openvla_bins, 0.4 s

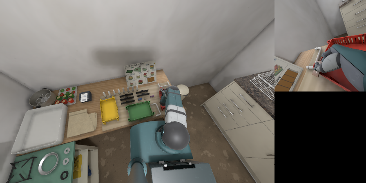R 313 -26 1209, -36 -57 73, 93 -13 35, 0, tips 21 44 119, 21 42 64, 5 41 111. Base. Head -4 58. Camera 1080, 0 -54 -84

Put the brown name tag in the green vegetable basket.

128 119 114 128 128 128 0 131 133 126 128 128 128 128 128 130 128 128 128 128 128
